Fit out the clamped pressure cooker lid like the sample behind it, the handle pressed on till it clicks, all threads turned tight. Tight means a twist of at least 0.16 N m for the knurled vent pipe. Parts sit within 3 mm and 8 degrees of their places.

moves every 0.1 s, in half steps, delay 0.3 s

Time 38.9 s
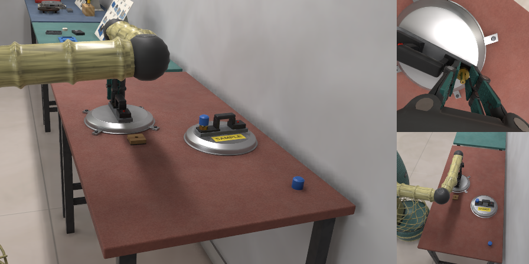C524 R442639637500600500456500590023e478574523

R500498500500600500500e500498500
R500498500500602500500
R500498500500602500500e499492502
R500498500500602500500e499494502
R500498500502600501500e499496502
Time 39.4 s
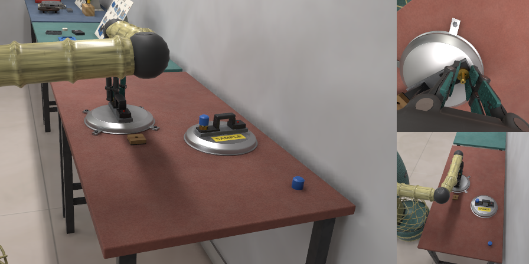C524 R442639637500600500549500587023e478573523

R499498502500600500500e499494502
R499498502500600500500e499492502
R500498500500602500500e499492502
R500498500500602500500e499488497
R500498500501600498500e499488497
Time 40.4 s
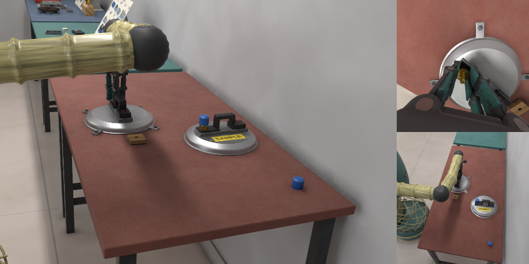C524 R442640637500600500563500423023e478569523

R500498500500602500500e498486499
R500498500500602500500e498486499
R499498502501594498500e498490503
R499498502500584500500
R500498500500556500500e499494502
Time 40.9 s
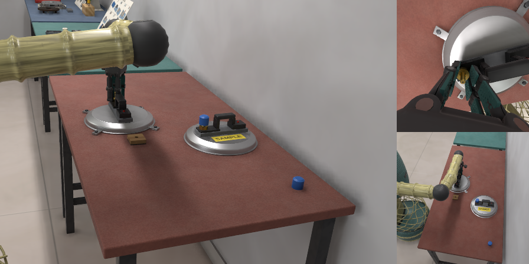C524 R442640637500600500472500404023e477565523

R500498500501524498500
hold
hold
R499498502500500500510
hold
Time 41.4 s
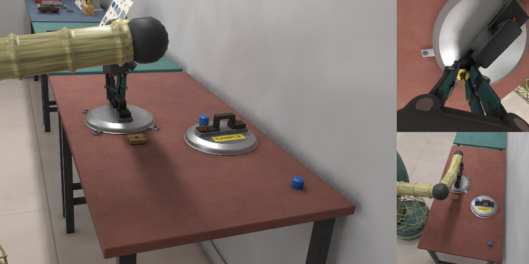C524 R442640637500600500427500432023e477564524

hold
R500500500
R500498500500492500500
R500492500500464500500
R500488500500434500500e501504498
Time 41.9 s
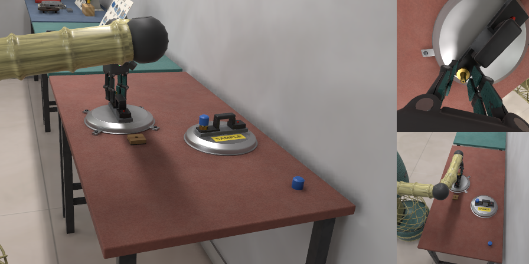C524 R442639637500600500427500432033e477563524

R500492500500414500500e503512495
R500500500500404500500e503512495
R500500500500400500500e502508497
R498498499500400500500e502514501
R500500500500400500500e502514501
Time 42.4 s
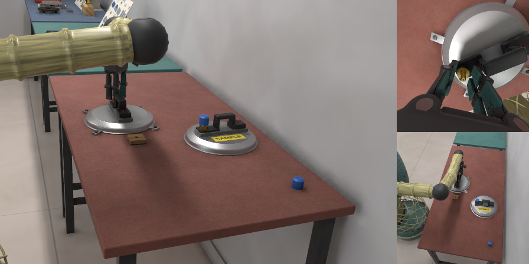C524 R442638637500600500473500404033e477564523

R500502500500400500500e501508498
R500500500501398498500e501508498
R499498502501398498500e501512503
R500500500498400499500e501512503
R498500499498398499500
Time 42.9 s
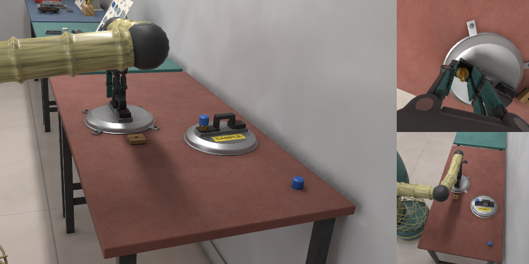C524 R442638637500600500564500423033e478567523

R498500499500398500500e501506498
R499498502500400500500e502512497
R500500500500400500500e501512503
R500502500500400500500e501508498
R500500500500400500500e501508498
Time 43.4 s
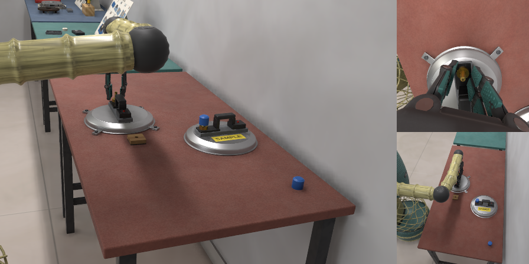C524 R442638637500600500600500510033e478569523

R500500500500398500500e501506498
R500498500500398500500e501504498
R497500501500398500500e501506498
R499500502501400498500e501508498
R500500500501400498500e501508498
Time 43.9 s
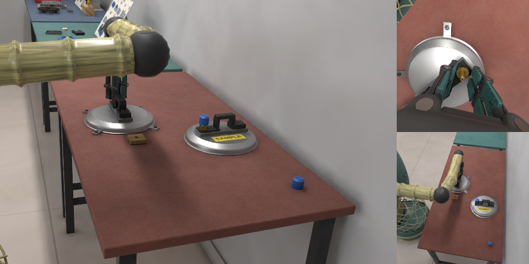C524 R442638637500600500548500588033e478572523

R498500499498398499500e501506498
R500500500498398499500e500504500
R499500502500400500500e501508498
R500500500500400500500e501506498
R500500500500400500500e501506498
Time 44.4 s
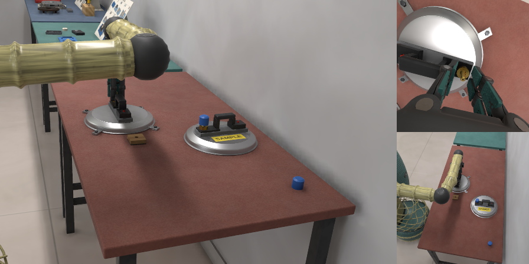C524 R442638637500600500455500589033e478574523

R500506500500408500500
R500510500500420500500e501510498
R500508500500450500500
R499504502500482500500
hold
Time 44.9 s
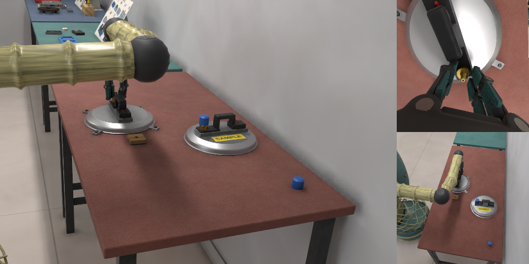C524 R442639637500600500402500518033e478575523

hold
R498500499500500500467
hold
R500498500
hold
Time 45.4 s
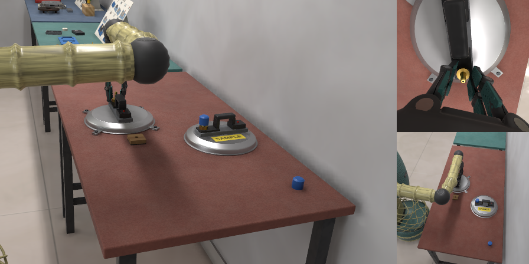C524 R442640637500600500400500503033e478576523

R500498500500502500500
R500498500500526500500
R498498499500558500500e500500500
R498498499500582500500e500502500
R498498499500594500500e500498500
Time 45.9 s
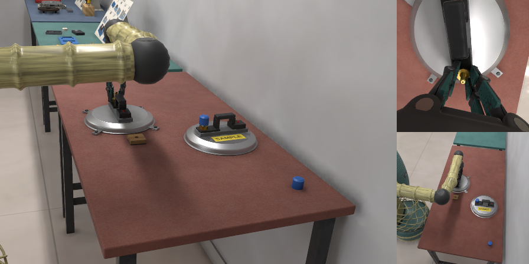C524 R442640637500600500400500506023e479576523

R498498499500600500500e499492502
R498498499500600500500e499492502
R498498499500600500500e500498500
R498498499500602500500e500496500
R497498501500602500500e499492502
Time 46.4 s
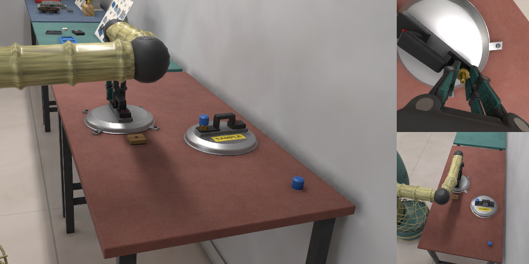C524 R442640637500600500438500578023e478575523

R497498501500600500500e499492502
R497498501500600500500e500498500
R498498499500602500500
R498498499500602500500e499494502
R497498501500600500500e500500500
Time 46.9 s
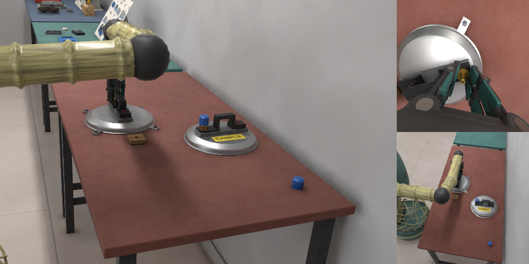C524 R442640637500600500529500596023e478574523

R497498501502600501500e499494502
R497498501500600500500e499494502
R497498501500602500500e499494502
R497498501502602501500e500496500
R497498501502602501500e500496500
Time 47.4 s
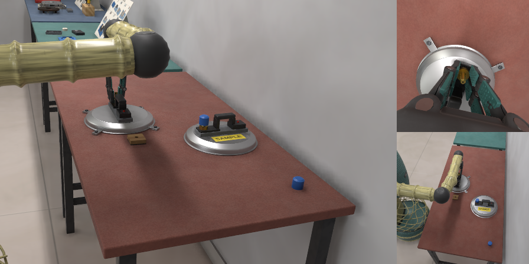C524 R442640637500600500595500530023e478572523

R497498501500602500500e499494502
R497498501500600500500
R497498501502600501500e499488497
R497498501500600500500e500498500
R498498499500600500500e499496502
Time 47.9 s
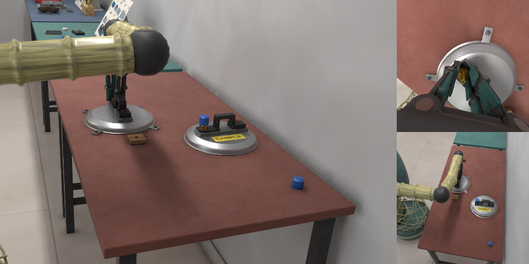C524 R442640637500600500578500438023e478571523

R497498501502602501500e500490496
R497498501500602500500e499490497
R497498501500600500500e499494502
R497498501502594501500
R497498501502584501500e499488497
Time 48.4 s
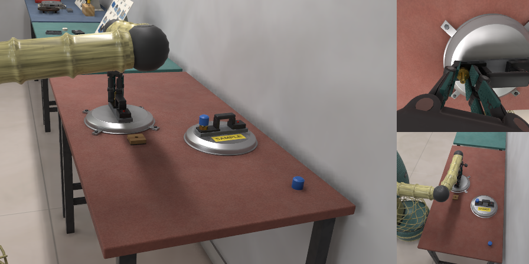C524 R442640637500600500502500400023e478568523

R497498501500560500500
R498498499500528500500
hold
hold
R497498501500500500510
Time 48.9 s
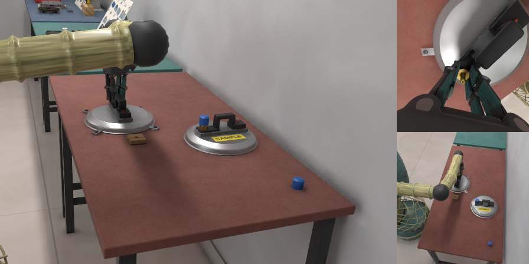C524 R442640637500600500428500431023e477565524

hold
hold
hold
R501500498500494500500e502506497
R501494498500468500500e502508497
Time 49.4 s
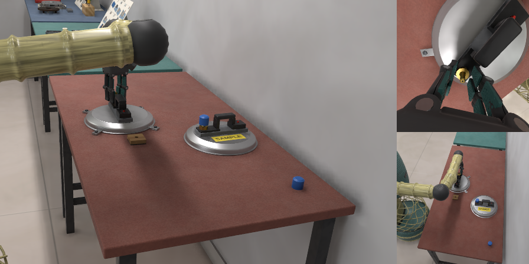C524 R441640637500600500427500432033e477565524

R500488500500438500500e501504498
R500490500500416500500e501504498
R500496500500404500500e502508497
R500500500500400500500e502514501
R499502502500398500500e501512503
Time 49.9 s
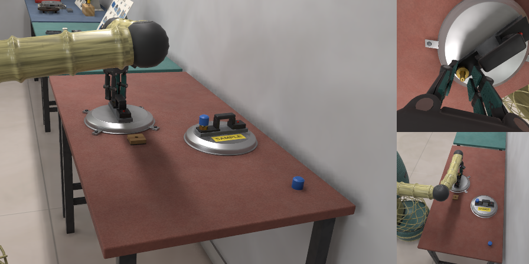C524 R441638637500600500453500412033e477566523

R497500501500398500500e501506498
R498498499500400500500e501508498
R500498500501400498500e502510497
R500500500501398498500e501512503
R500502500498400499500e500510504
